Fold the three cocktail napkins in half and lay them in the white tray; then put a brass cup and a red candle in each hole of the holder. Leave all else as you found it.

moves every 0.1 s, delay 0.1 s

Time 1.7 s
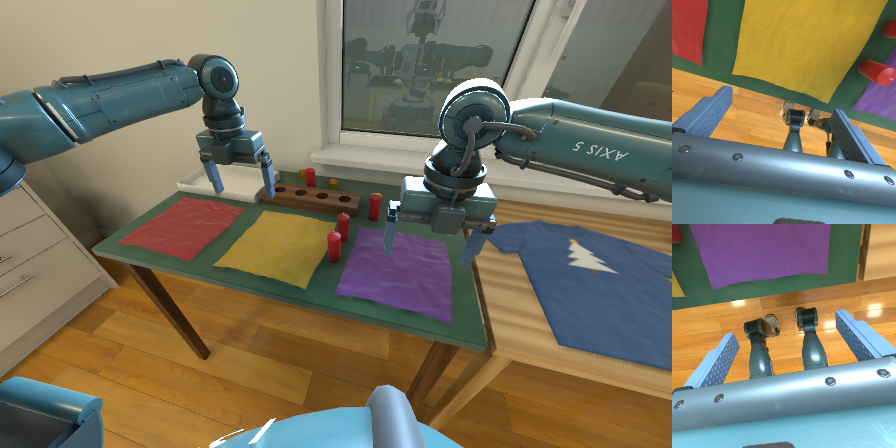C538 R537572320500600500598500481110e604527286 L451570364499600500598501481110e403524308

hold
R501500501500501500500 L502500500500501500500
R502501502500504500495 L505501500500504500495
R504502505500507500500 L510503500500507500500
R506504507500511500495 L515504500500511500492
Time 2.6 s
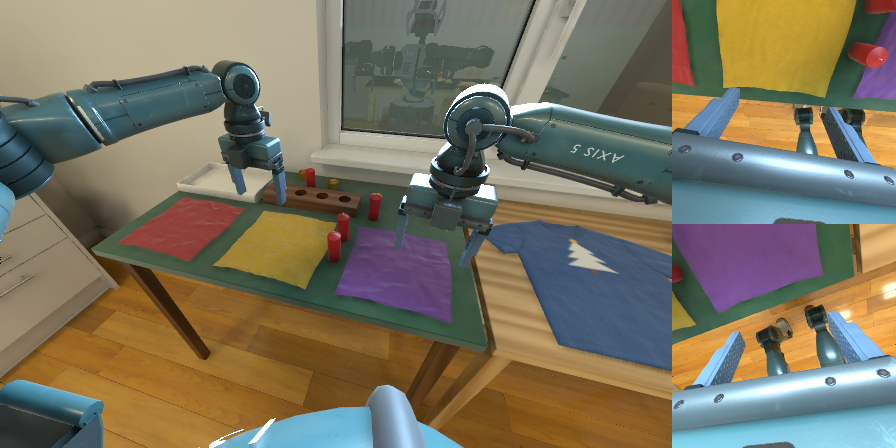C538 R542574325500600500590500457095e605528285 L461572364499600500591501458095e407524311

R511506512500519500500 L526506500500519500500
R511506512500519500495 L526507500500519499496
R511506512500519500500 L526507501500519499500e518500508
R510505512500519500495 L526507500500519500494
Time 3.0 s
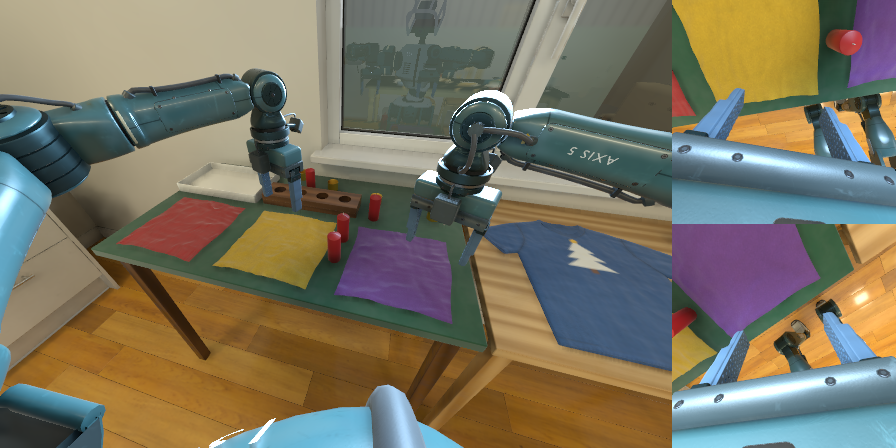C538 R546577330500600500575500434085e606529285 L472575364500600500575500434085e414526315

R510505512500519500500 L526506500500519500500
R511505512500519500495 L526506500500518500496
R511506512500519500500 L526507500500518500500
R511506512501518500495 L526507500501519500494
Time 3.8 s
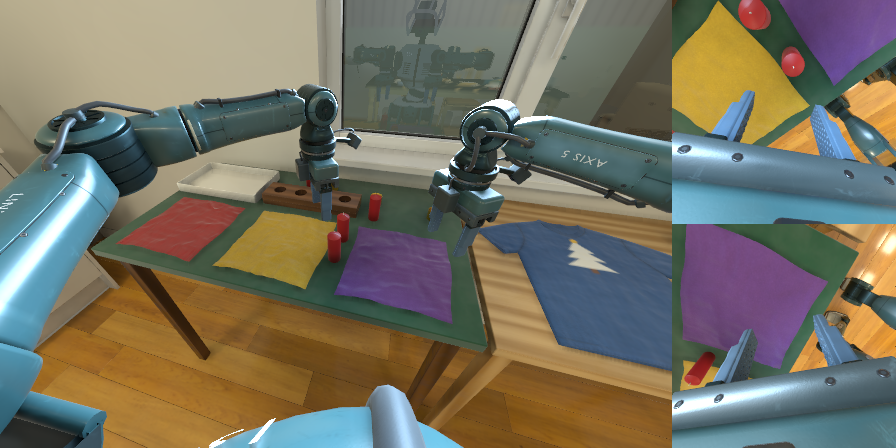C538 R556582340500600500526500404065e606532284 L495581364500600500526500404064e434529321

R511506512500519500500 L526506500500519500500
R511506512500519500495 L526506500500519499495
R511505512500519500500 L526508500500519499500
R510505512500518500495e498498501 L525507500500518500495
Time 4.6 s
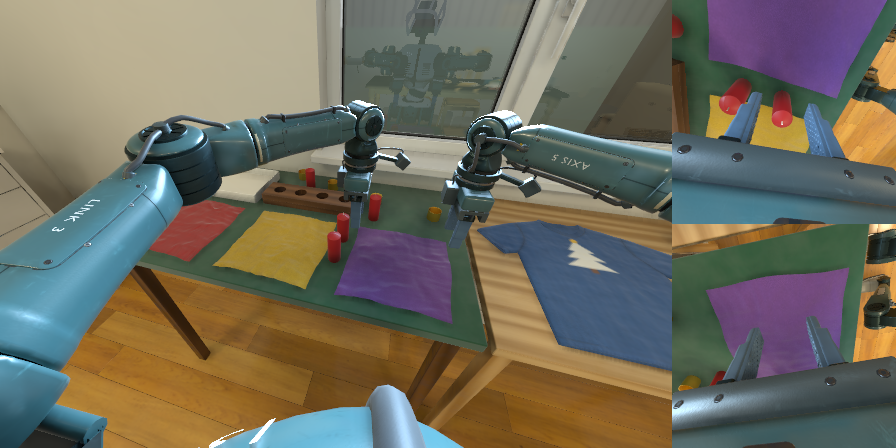C538 R565589350500600500474500403050e605534286 L515589364500600500474500403049e453533322

R503537503 L507538500
R501543502 L503543501e503519500
R500543500 L500543501e501518499
R500538500 L500538500
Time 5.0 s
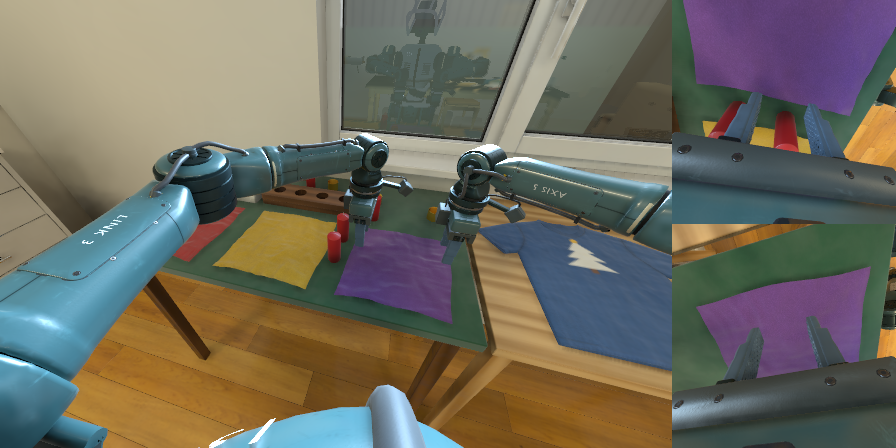C538 R565606350500600500472499404050e604542287 L517605365500600500472500404049e455541322

R500529500 L500530500
R500520500 L500520500
R499511500 L499511500
R499505500
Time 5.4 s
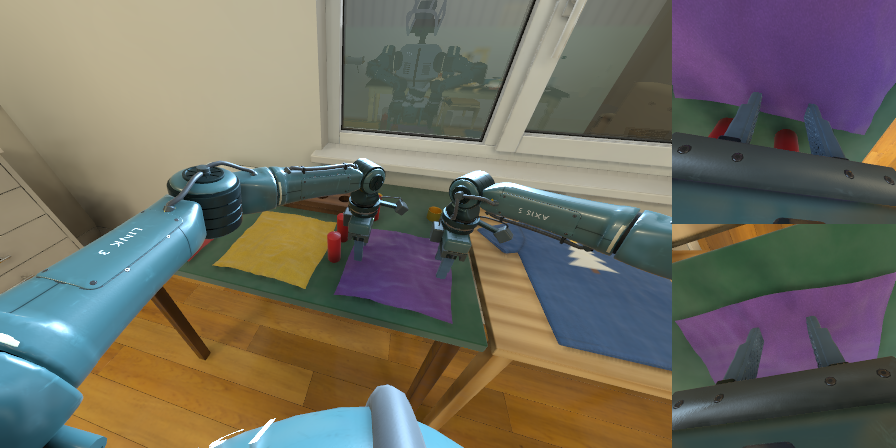C538 R565614350500600500472500404050e603546287 L517614365500600500472500404049e456546322

L500501500
hold
hold
R501502500 L500502500
R502505501 L500505500
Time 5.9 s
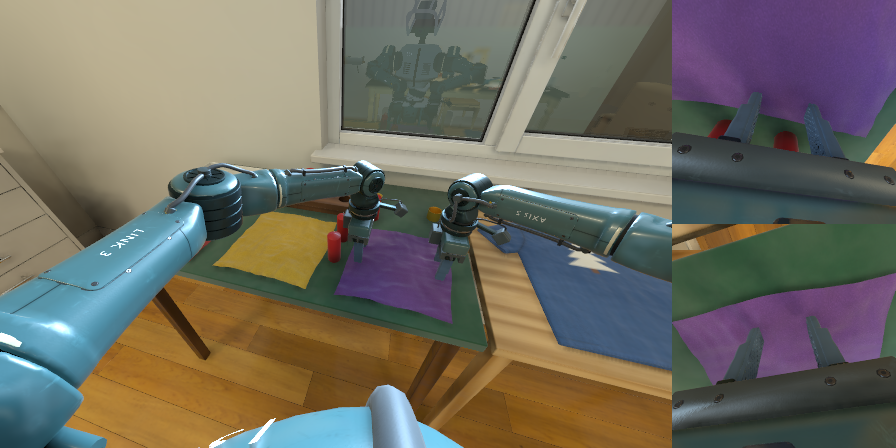C538 R565615350500600500472500404050e603546287 L517615364500600500472500404049e456547322

R502508501 L500508500499500499500
R501509501 L500508500
R501507501 L500506500
hold
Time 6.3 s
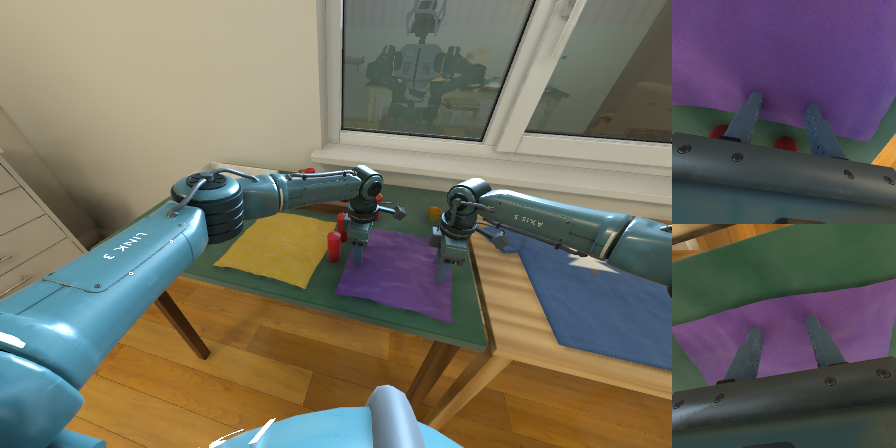C538 R566618351500600500472500404050e603548287 L517618364501600500472500404049e456549322

R501500500501501500500
L500500500
R500500500500500500500
hold
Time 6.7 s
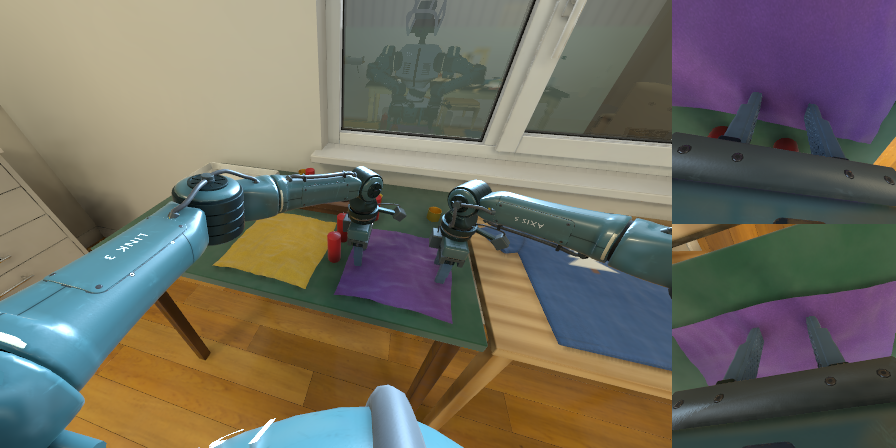C538 R566619351500600500472500404050e603548287 L517618364501600500472500404049e456549322

hold
L500501500
R500502500 L500502500
R500503500 L500503500
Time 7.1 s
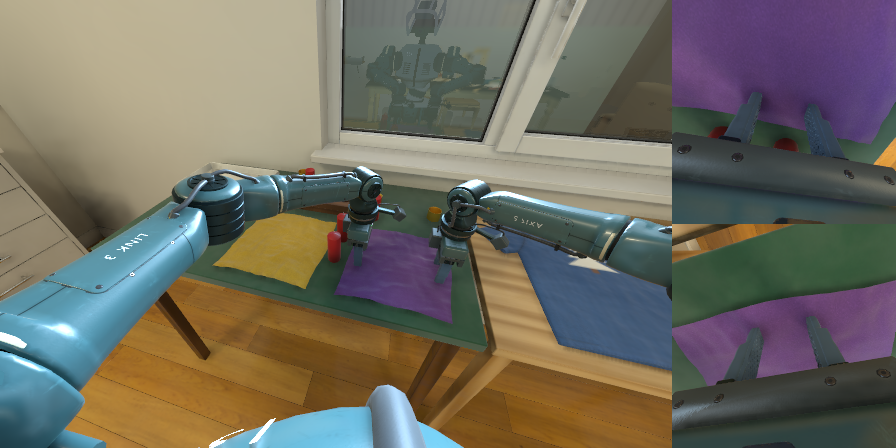C538 R566619351500600500472500404050e603548287 L517619364501600500472500404049e457549322

R500504500 L500504500
R500503500 L500504500
R500503500 L500503500
R500503500 L500503500
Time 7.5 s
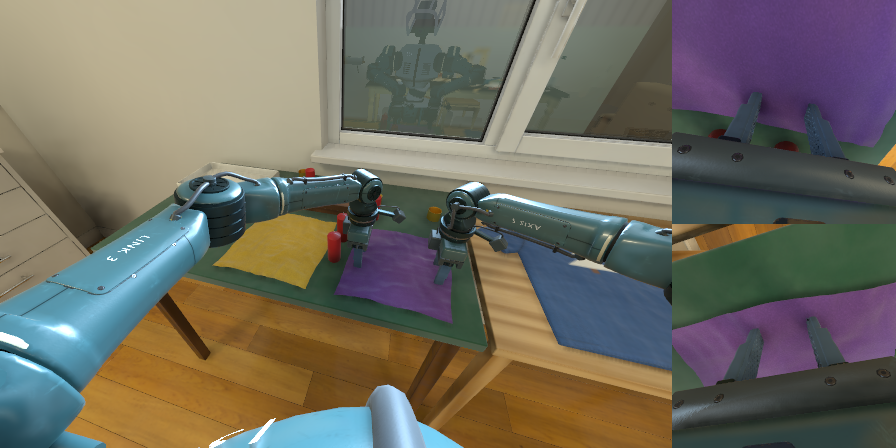C538 R566620351500600500472500404050e603549287 L517620365501600500472500404049e457550322

R500504500 L500504500
R500504500 L500505500
R500505500
L500504500
hold
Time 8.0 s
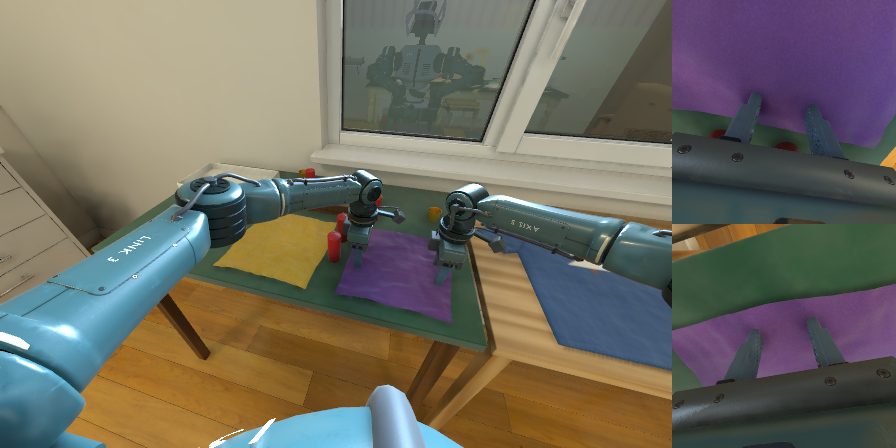C538 R566621351500600500472500404050e603549288 L517620365501600500472500404049e457550322

hold
R500504500500500500491 L500504500499500500492
hold
hold
hold
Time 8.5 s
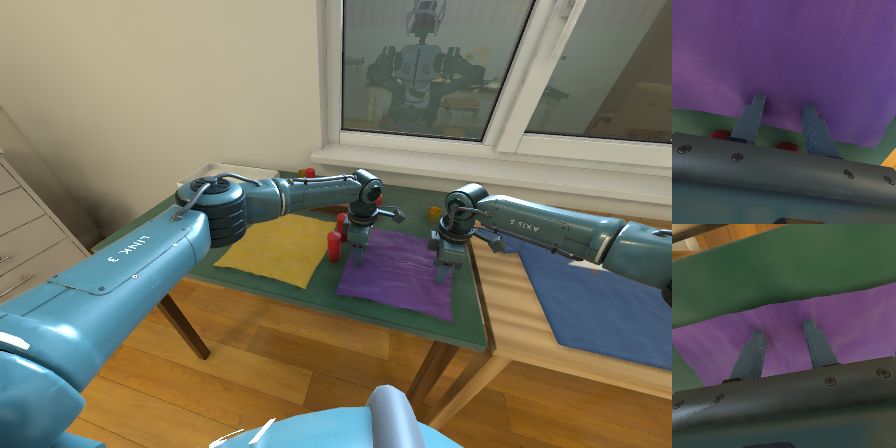C538 R566621351500600500472500404042e602549288 L517620365501600500472500404042e457550322

R501504500500500500496 L500504499499500500496
hold
R501504500500500500492 L500504499499500500492
hold
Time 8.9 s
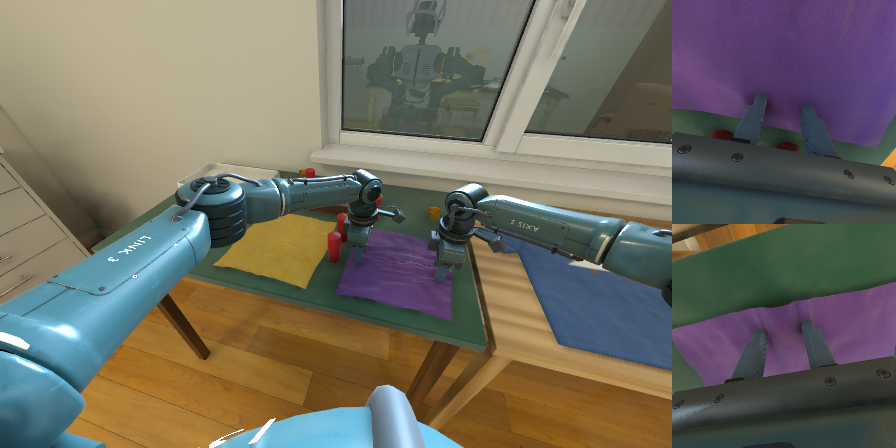C538 R566621351500600500472500404034e603549288 L517620365501600500472500404034e457550322

hold
R501503500
R501503500500500500495 L500505499499500501496
R501504500
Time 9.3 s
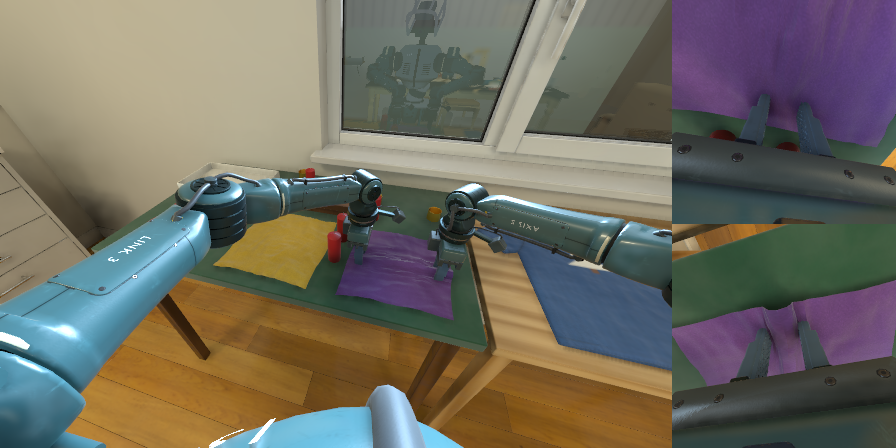C538 R566621351500600500472500404027e603549287 L517620365501600500472500404028e457550322

R501504500500500500494 L499504498500500500492
hold
L499504499499500500500
L500505500499500500503
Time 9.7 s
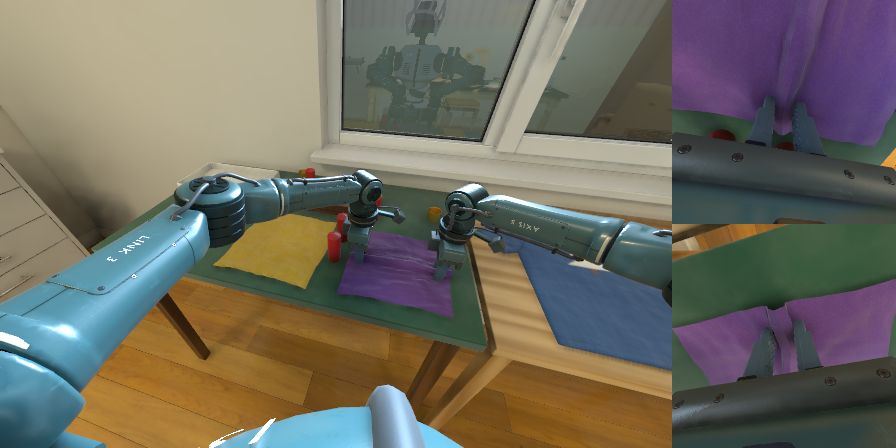C538 R566621351500600500472500404022e603549287 L517620365501600501472501404020e457550322

R501504501500500500494 L500505500499500500496
hold
L499504500
hold
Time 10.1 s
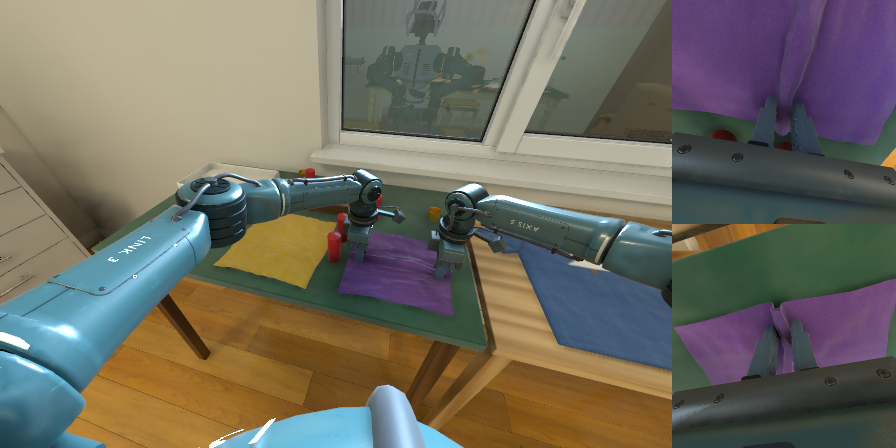C538 R566621351500600500472500404016e602549288 L517620365501600500472500404017e457550322

R501503500500500500494 L500504499499500500493
hold
R501504500500500500494 L500505499500500501495
R500504500500500500495 L499505499500500501495
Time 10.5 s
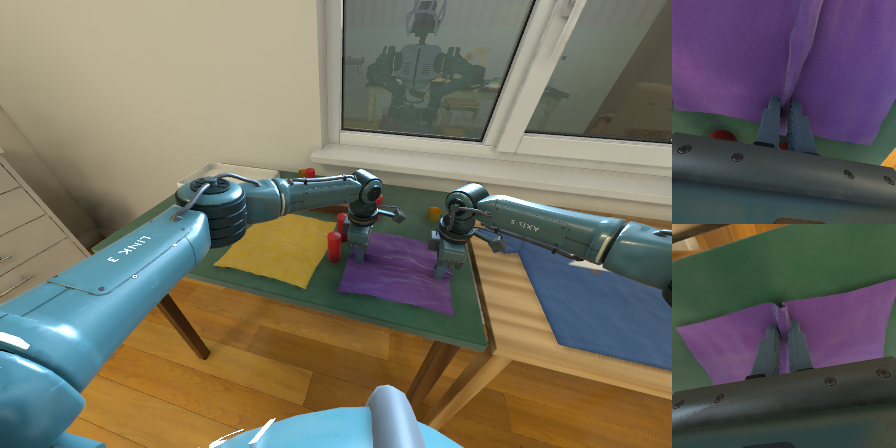C538 R566621351500600501472501404003e603549287 L517620365501600500472501404002e457550322

R500504500500500500495 L499504499
L499504499499500500500
hold
hold
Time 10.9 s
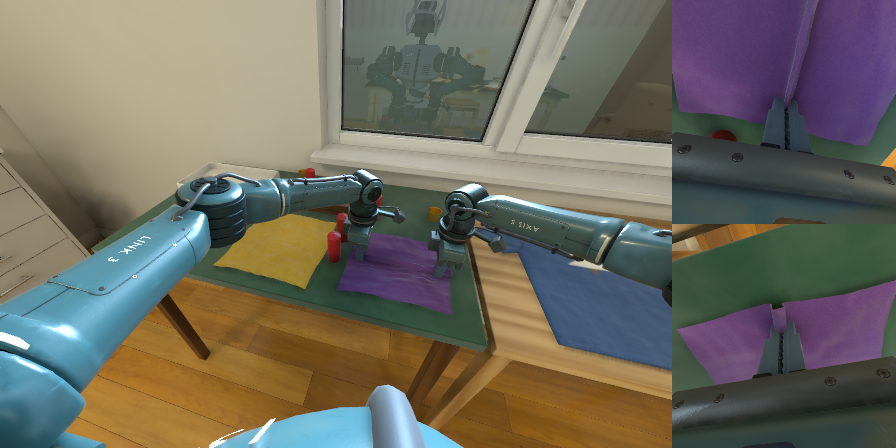C538 R566621351500600501472501404002e603549287 L517620365501600501472501404002e457550322

L499505499
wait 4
L499504499
hold
hold
L499505499
R501503500
hold
R501504500
L499504499
hold
hold
L499505499
hold
hold
hold
L499504499
hold
hold
L499505499
hold
hold
L499504499
hold
L499505499
hold
hold
L499504499
hold
hold
L499505499
hold
hold
L499504499
hold
L499505499
hold
hold
L499504499
hold
hold
L499505499
hold
hold
L499504499
hold
hold
R501502500 L499502499
R501498500 L499499499
R501493500 L499493499
R500487501 L499487499
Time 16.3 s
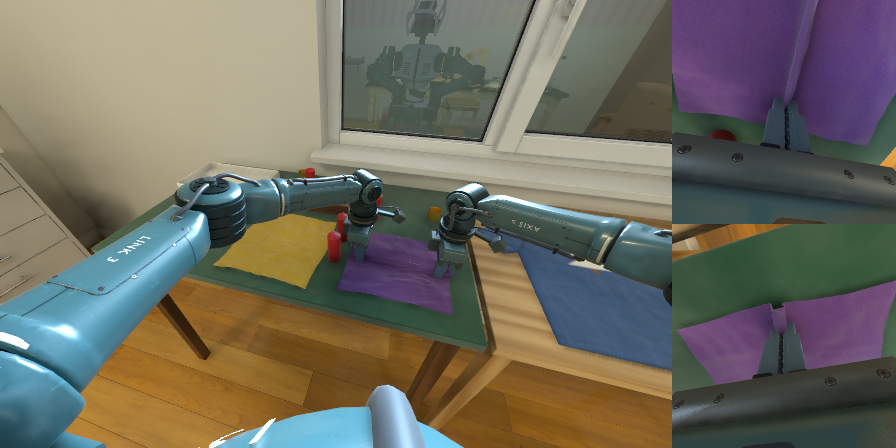C538 R566620351500600500472500404002e603548287 L517620364500600500472500404002e456550322

R500484500499501500500 L499484500
R500485500 L499485500
R500488500 L499489500499500501500
R501491500 L500493500
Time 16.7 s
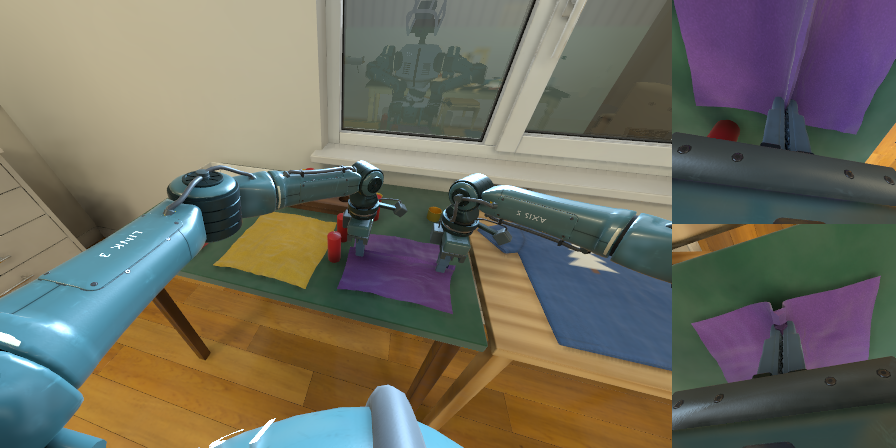C538 R566614351500600500471500404002e603546287 L517614364500600500472500404002e455547322

R501496500 L500496500
hold
hold
hold
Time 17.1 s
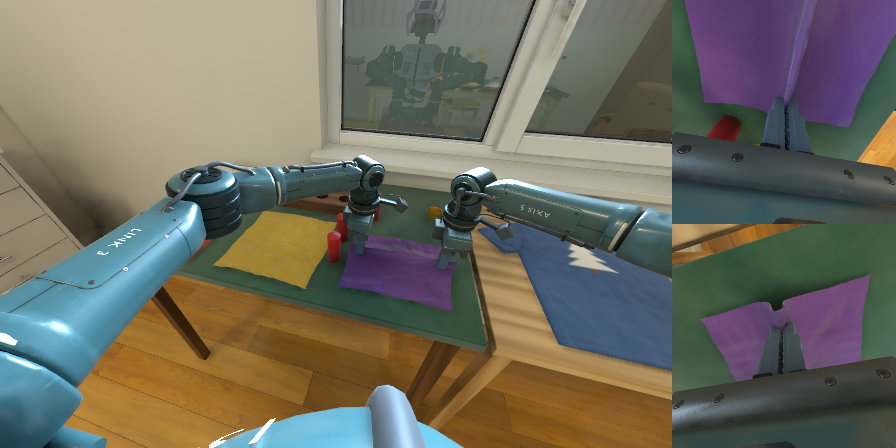C538 R566612351500600500471500404002e603545287 L517612364500600499472499404002e456546322

R500497500 L500497500
R500493500 L500493500
R500486500 L500487500
R500482500 L500482500
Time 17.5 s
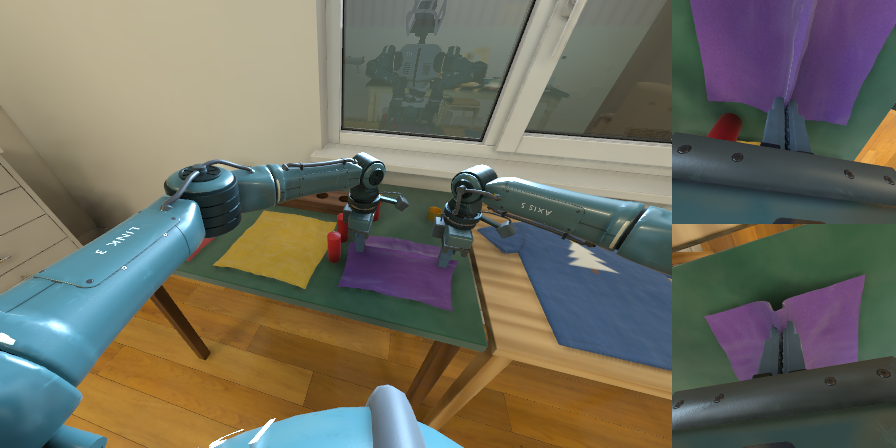C538 R566610351500600500471500404002e604544287 L517610364500600499472499404002e455545322

R500477500500499500500 L500477500
R500474500 L500474500e498484501
R500473499 L500473500e499484500
R500472500 L500473500e499483499
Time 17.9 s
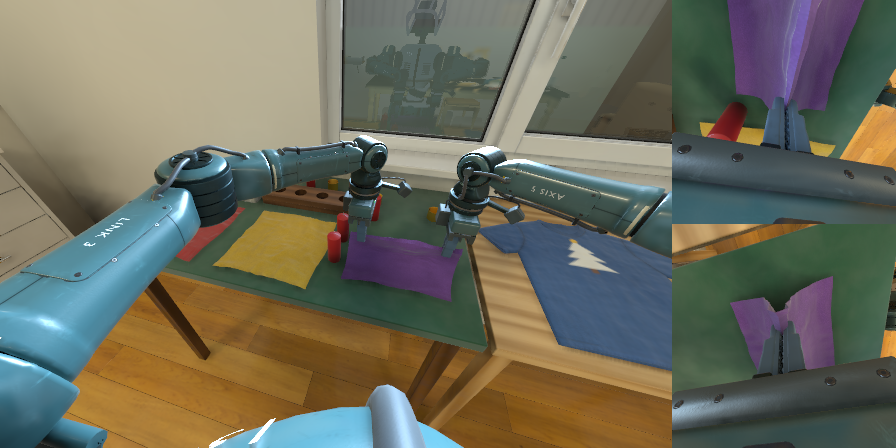C538 R566599351500600500472500404002e604539287 L517599364500600499472499404002e455539323

R500473500 L500473500e499487499
R500472500 L500472500e500487499
R500472500 L500472500501500500500e499487499
R500473500 L501472500e501484498
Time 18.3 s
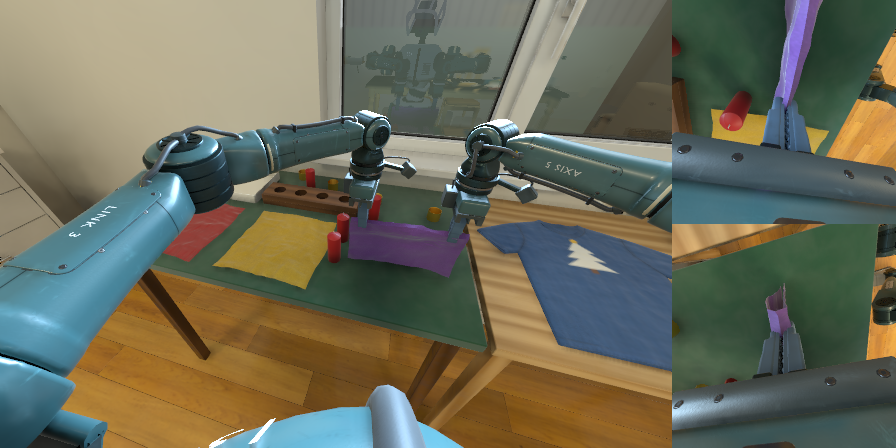C538 R566588351500600500472500404002e604534286 L517588364500600500472500404002e455534322

R500473500 L500472500
R500472499 L500473500
R500472500 L500473500
R500473500 L501472500
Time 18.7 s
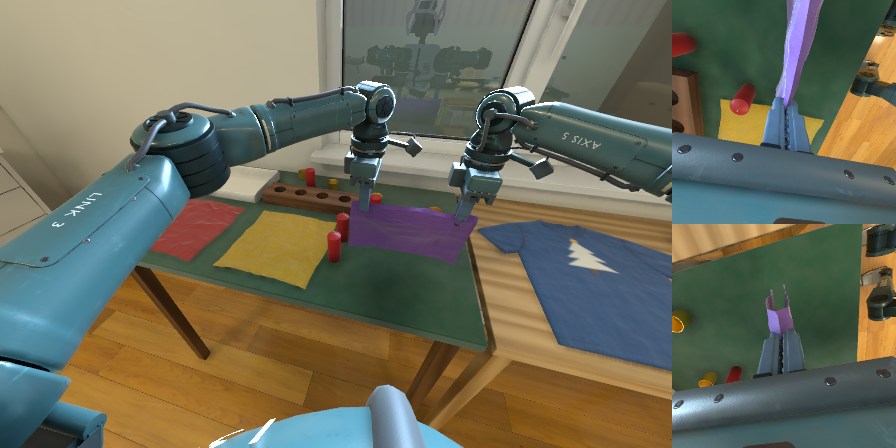C538 R566576351500600500472500404002e603529286 L517576364500600500472500404002e456528321

R499473500 L500473500500501500500
R500473500 L500473500
R500476500 L500476500
R500480500500499500500 L501480500
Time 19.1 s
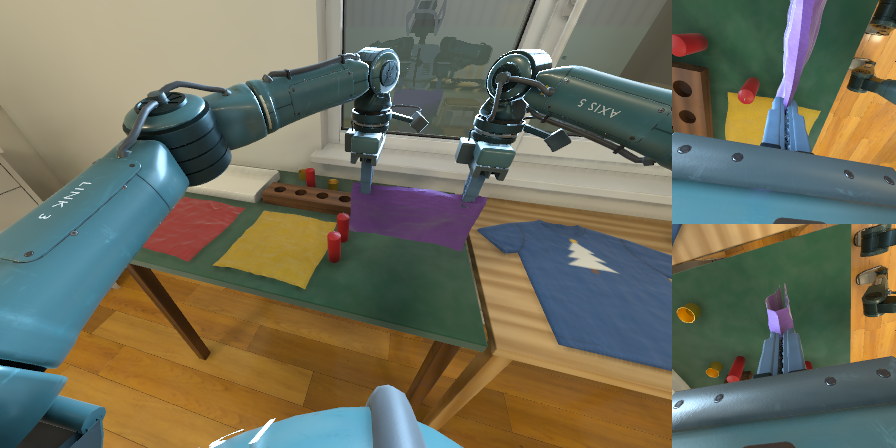C538 R566565351500600500472500404002e601524286 L517565364500600500472500404002e457523320

R500485500 L501485500
R500490500 L500490500
R500495500 L500495500
hold
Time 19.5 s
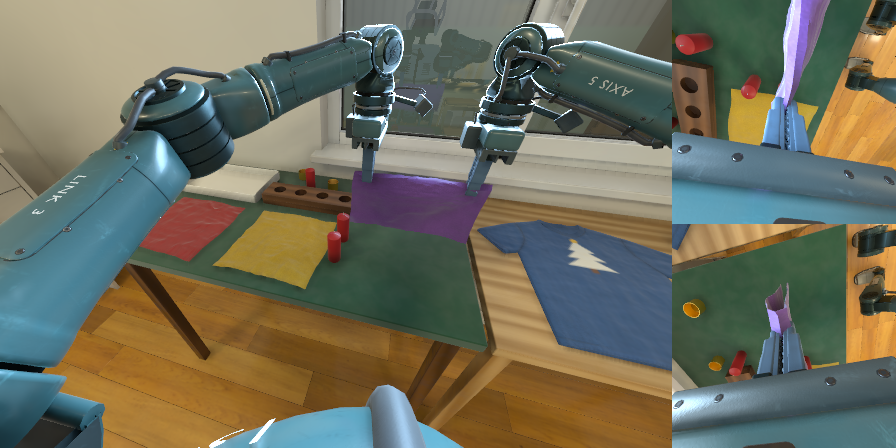C538 R566560351500600500473500404002e600522287 L517560364500600500472500404002e459521319

hold
hold
hold
hold
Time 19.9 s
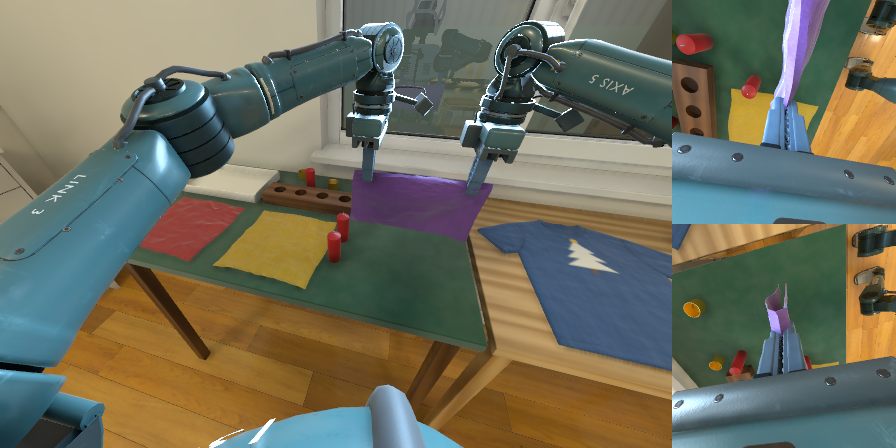C538 R566560351500600500473500404002e600522287 L517560364500600500472500404002e459521319

hold
hold
hold
hold
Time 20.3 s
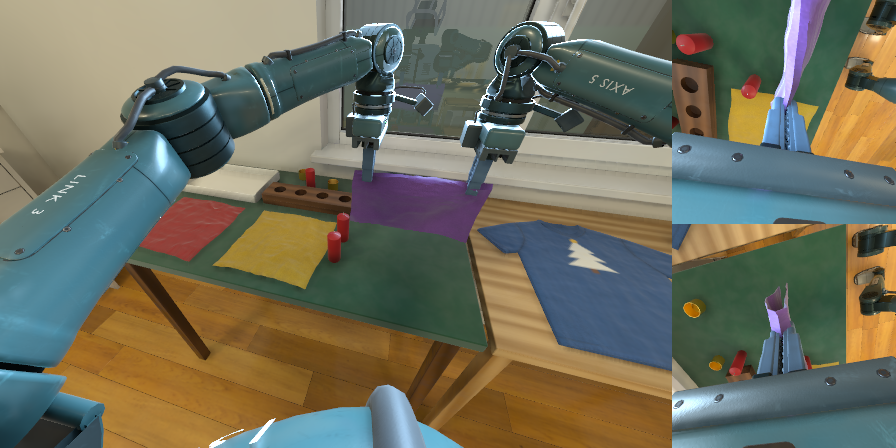C538 R566560351500600500473500404002e600522287 L517560364500600500472500404002e459521319

hold
hold
B501501500
B502503500
B503506500
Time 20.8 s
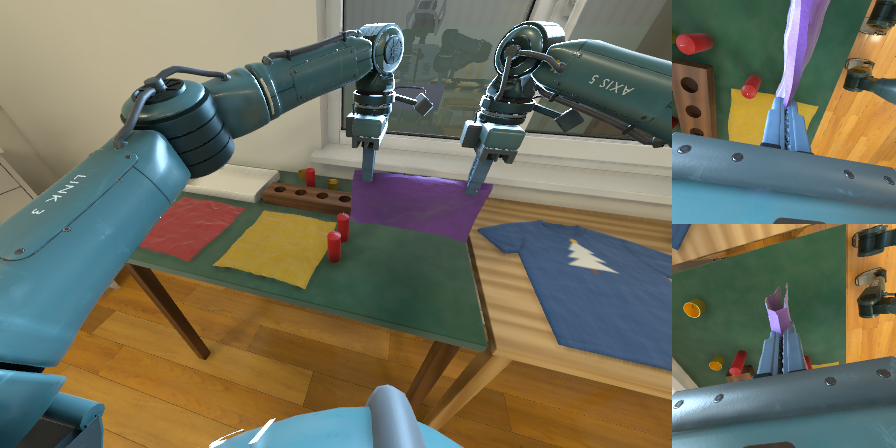C538 R566560351500600500472500404002e600522287 L517560364500600500472500404002e459521320

B504509500
L499500500 B505512500
B507515500
B508517500
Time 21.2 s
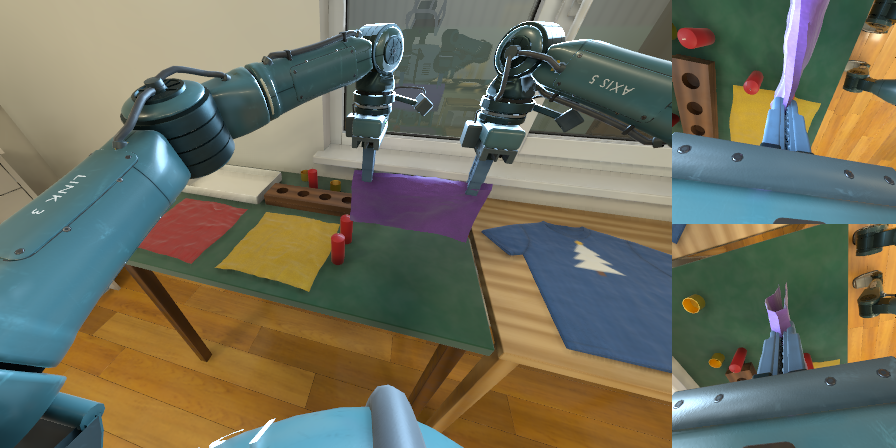C538 R566560351500600500472500404002e600522287 L517560364500600500472500404002e458521320

B510520500
B511522500
B512524500
B512526500
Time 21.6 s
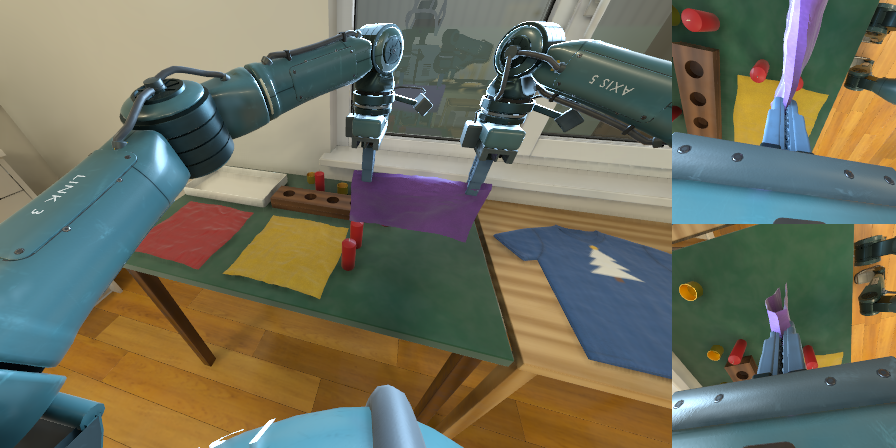C538 R566560351500600500473500404002e600522287 L517560364500600500472500404002e459521319

B513529500
B515531500
B516533500
B516534500
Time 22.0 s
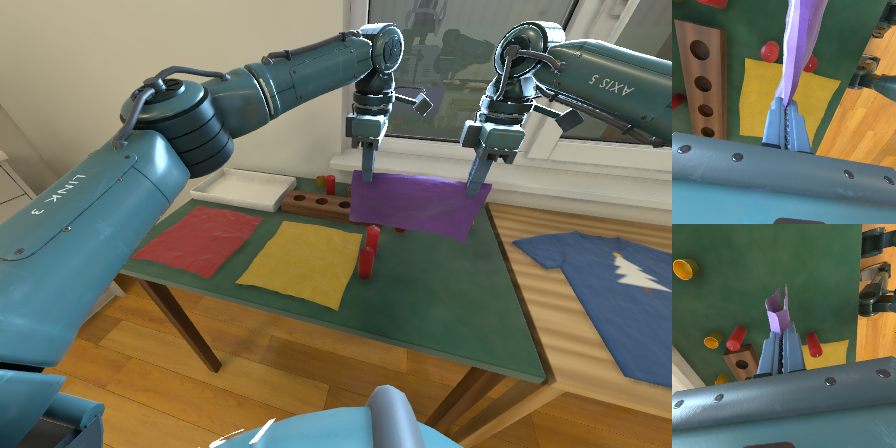C538 R566560351500600500473500404002e600522287 L517560364500600500472500404002e459521320

B517536500
B518537501
B518538501
B519539500
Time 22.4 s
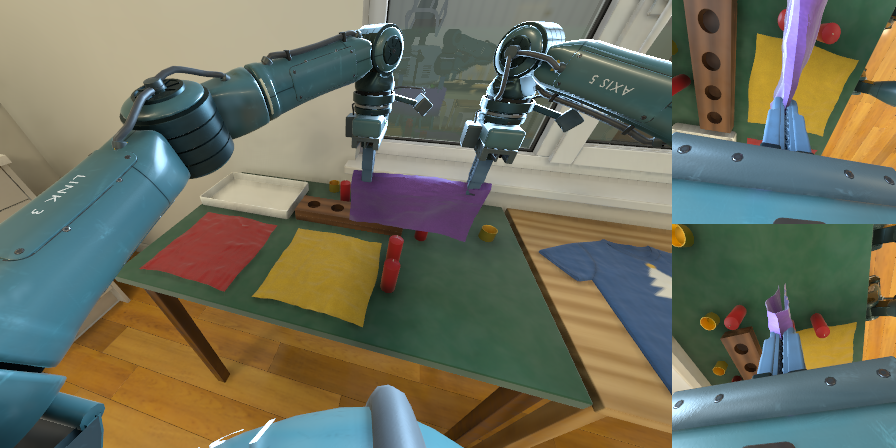C538 R566560351500600500473500404002e599522288 L517560364500600500472500404002e457521321

B519540500
B520541500
B520541500
B520542500
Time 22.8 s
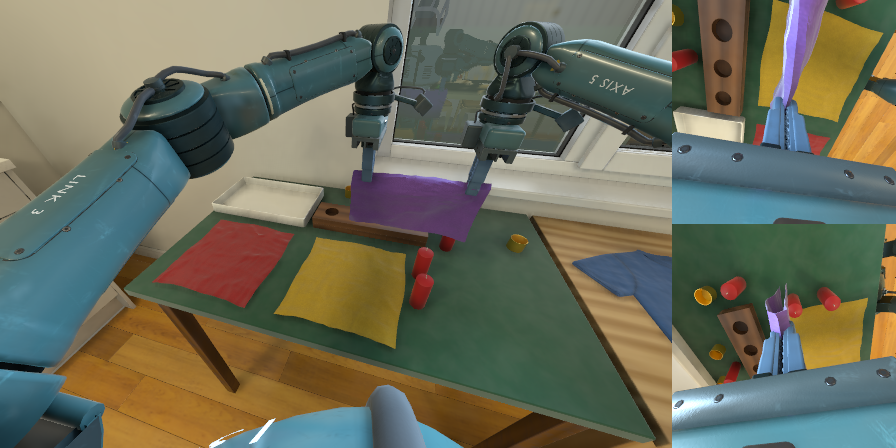C538 R566560351500600500473500404002e600522287 L517560364500600500472500404002e459521319

R500500500 B520542500
B520542500
B520541500
B519541500
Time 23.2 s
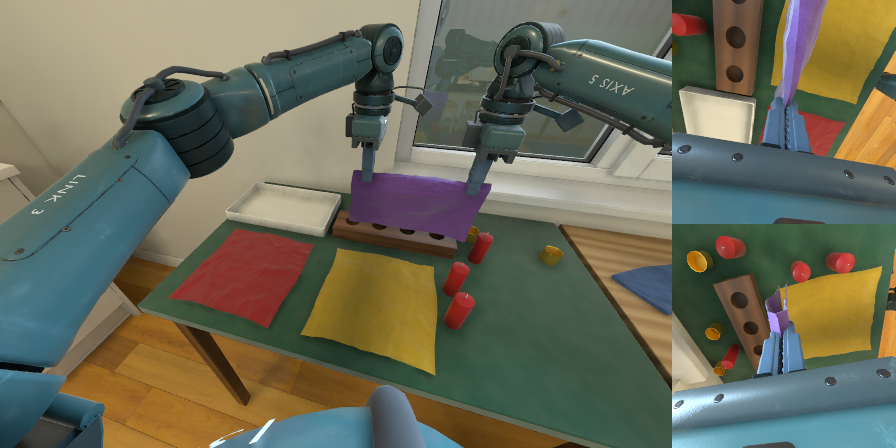C538 R566560351500600500472500404002e598522288 L517560364500600500472500404002e457521321

B519540500
B519540500
B519539501
B518538501
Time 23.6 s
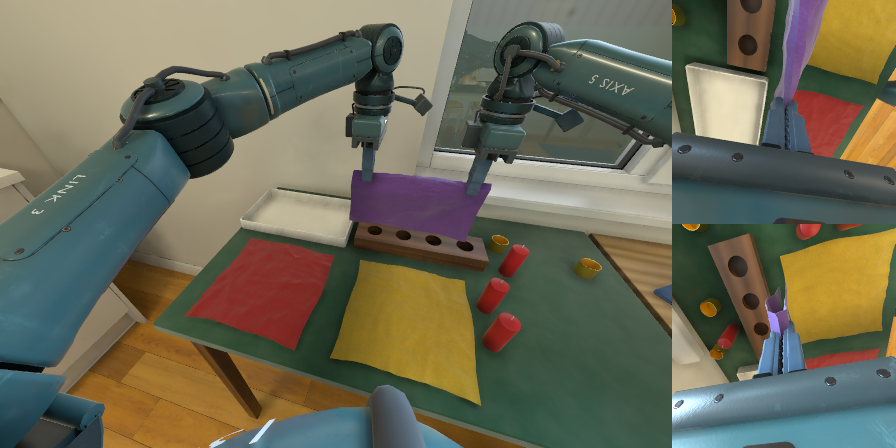C538 R566560351500600500473500404002e600522287 L517560364500600500472500404002e459521319

B517536500
B517534500
B516533500
B515531500
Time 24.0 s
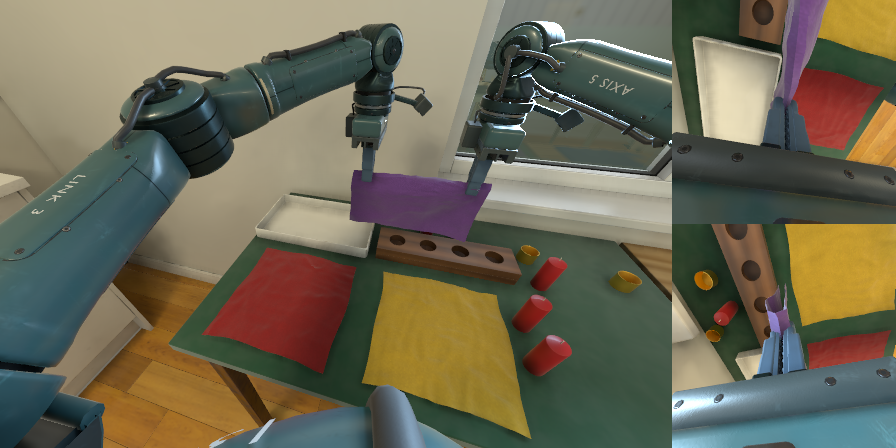C538 R566560351500600500473500404002e600522287 L517560364500600500472500404002e459521319

B514530500
B513527500
B512525500
B511523500
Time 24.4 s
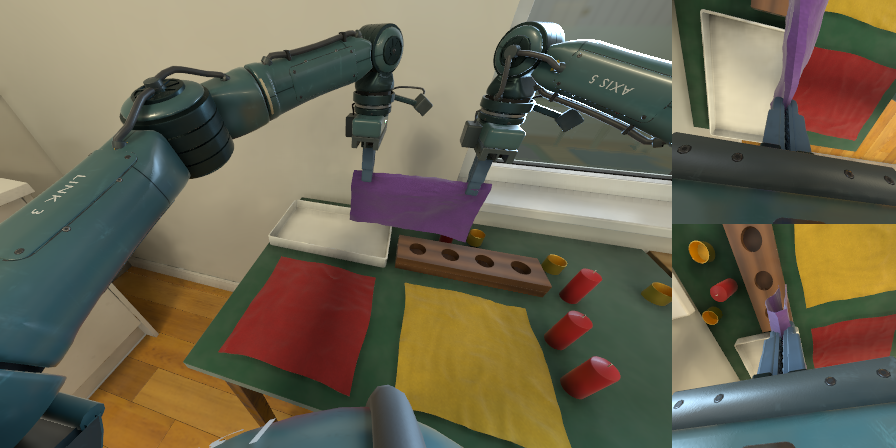C539 R566560351500600500473500404002e599522287 L517560364500600500472500404002e458521320

B510521500
B509518500
B507515500
B506513500
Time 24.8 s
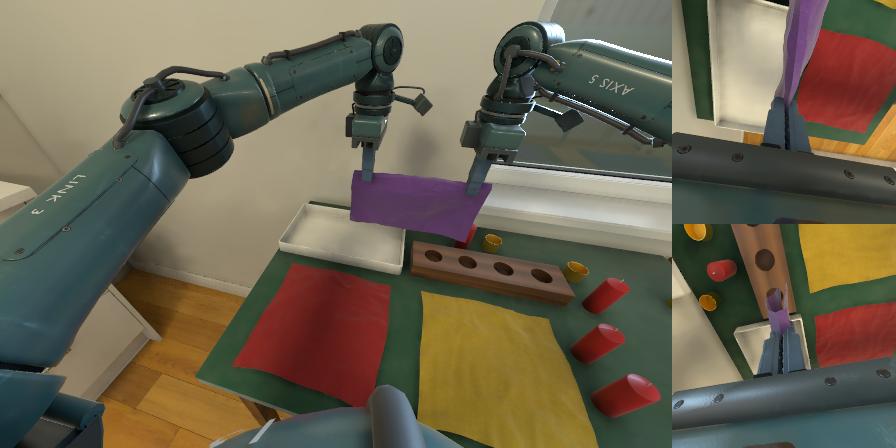C538 R566560351500600500472500404002e600522287 L517560364500600500472500404002e458521320

B505510500
B504507500
B502504500
hold
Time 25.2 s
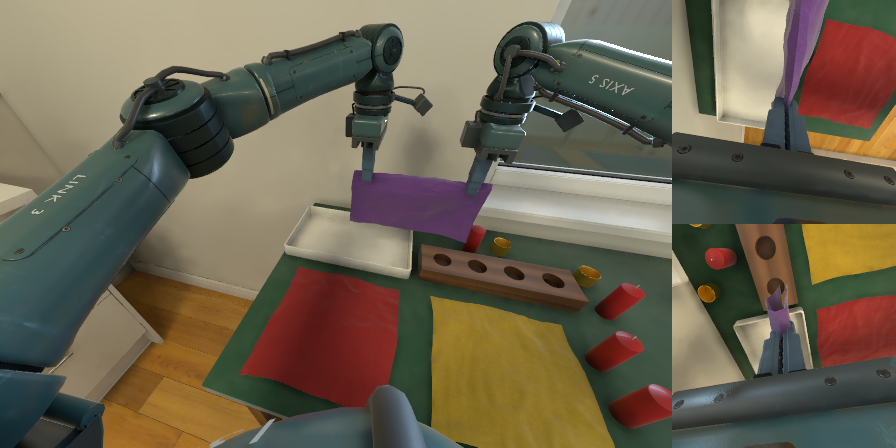C539 R566560351500600500472500404002e600522287 L517560364500600500472500404002e459521319

hold
hold
hold
hold
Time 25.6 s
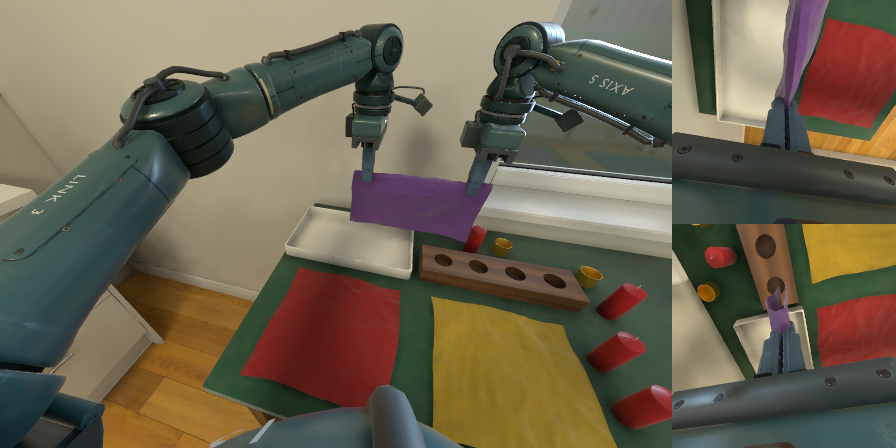C538 R566560351500600500473500404002e600522287 L517560364500600500472500404002e459521319

hold
hold
hold
hold
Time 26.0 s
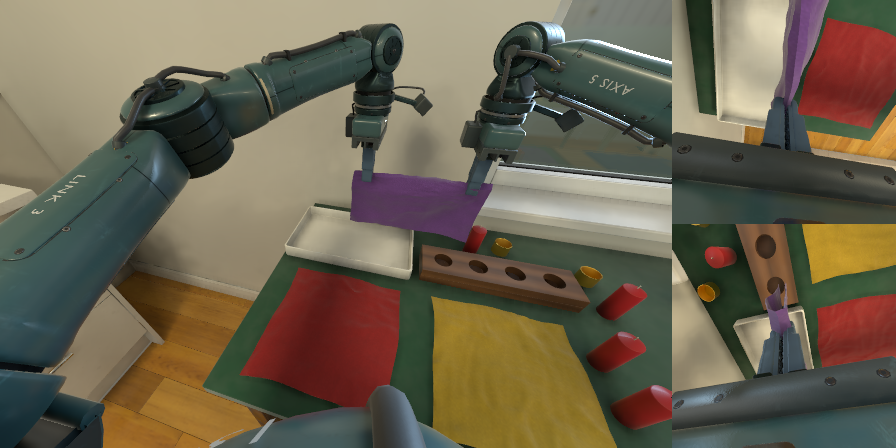C538 R566560351500600500473500404002e600522287 L517560364500600500472500404002e459521319

hold
hold
R498501503501500500500 L498501503501500500500
R495501506502500499500 L495501506502500499500
R491502511504500499500 L491502511504500499500
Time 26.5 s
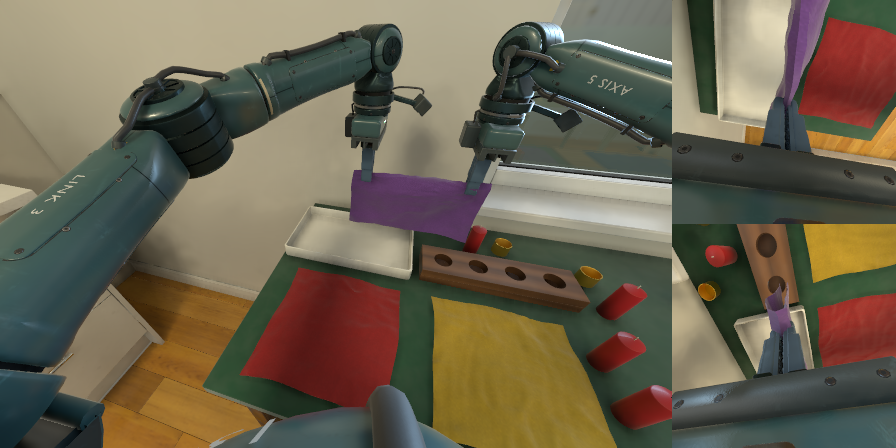C538 R565560352500600501472501404002e599522287 L516561366500600502472502404002e458521320

R487503514506500498500 L488503515506500498500
R484505518508500498500 L484504519507500498500
R482505521509500498500 L482505522508499497500
R481505523509500498500 L481505523509499497500
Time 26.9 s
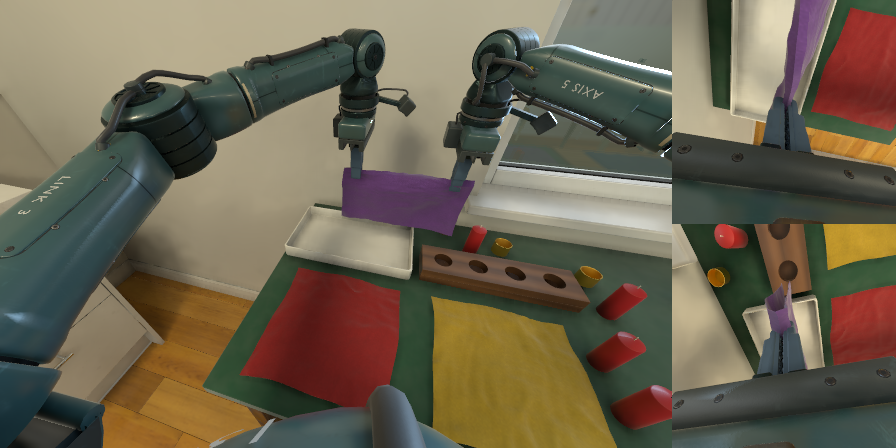C538 R559562359503599511473512405002e595522290 L510562373503599511472512405002e451522321

R481504523509500497500 L481504523509499498500
R481504523509500497500 L481504523509500498500
R481504523509500497500 L481505523509500497500
R481505523509500498500 L481505523509500497500
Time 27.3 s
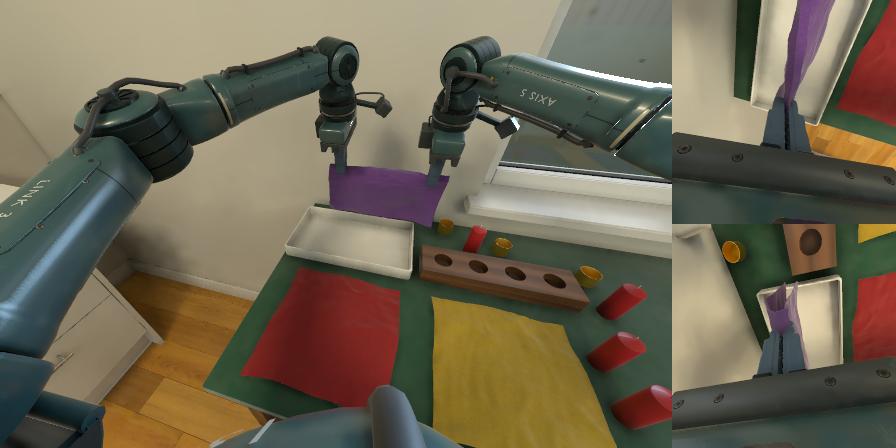C538 R552564368506597522473523406002e589522293 L503564381506597522473523407002e444523321

R481505523509500498500 L481504523509499497500e481502499
R482505522510500498500 L482504523509499498500
R483506522510500497500 L483505522509499498500
R487509521508500498500 L487509521509500498500
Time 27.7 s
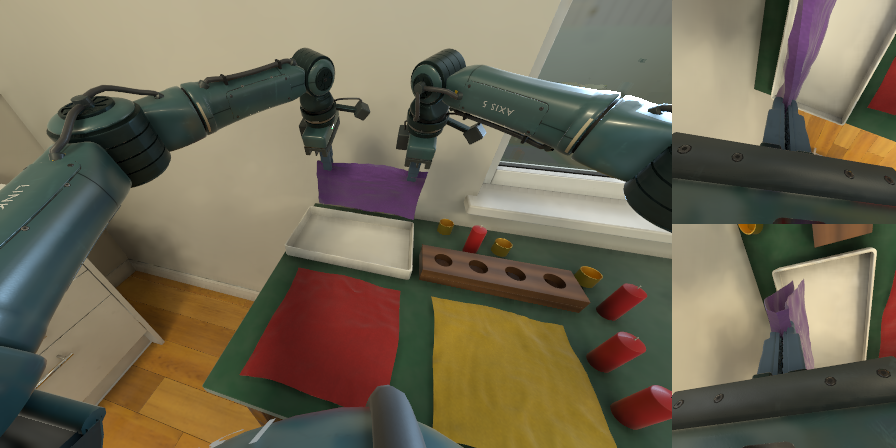C538 R544566377510593535474536410002e581523296 L496566391509593534475536410002e437525321

R491513520507500498500 L491513520508500498500
R497517518506500498500 L496518518506500498500
R500520516506500499500 L500520517505500498500
R503520514505500499500 L502520515504500499500
